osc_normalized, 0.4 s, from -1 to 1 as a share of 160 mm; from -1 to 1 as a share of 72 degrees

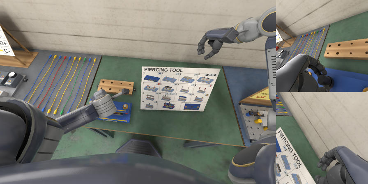R 513 -220 394, 0 0 -100, 87 50 0, 17, tips 15 31 125, 23 63 125, 6 63 125, -10 40 66, -21 39 60. L 329 215 159, 0 0 -100, -74 -68 0, 23, tips 15 -27 124, 24 -64 126, 6 -65 125, -9 -40 66, -22 -39 60. Base. Head 8 62. Camera 97 8 764, 46 7 -88, 14 -99 0

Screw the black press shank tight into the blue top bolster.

[0.000, 0.000, 0.000, 0.000, 0.000, 0.000, 0.64, 0.000, 0.000, 0.000, 0.000, 0.000, 0.000, 0.000, 0.000, 0.000, 0.000, 0.000, 0.000, 0.000, 0.000, 0.000, 0.001, 0.002, -0.002, -0.005, 0.006, -0.231, 0.90, 0.001, -0.024, -0.008, -0.004, 0.020, -0.006, 0.000, 0.013, -0.007, 0.000, 0.000, 0.000, 0.003, 0.000, -0.007, 0.000, 0.000, 0.000, 0.000, 0.000]
